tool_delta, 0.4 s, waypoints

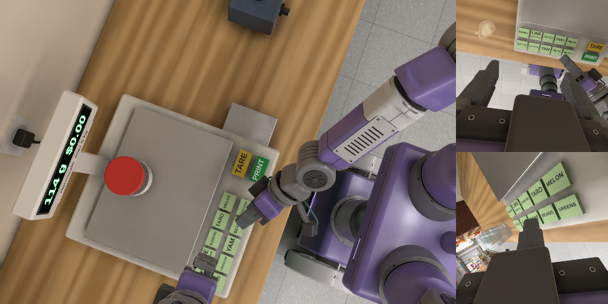R 33 853 -55, -55 68 -48, 50 73 47, 0. L -54 642 -151, 0 100 0, 35 0 94, 94. Camera 991, 0 99 11, 100 0 0

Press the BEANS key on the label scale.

R494519537510502505500 L501501500500500500500
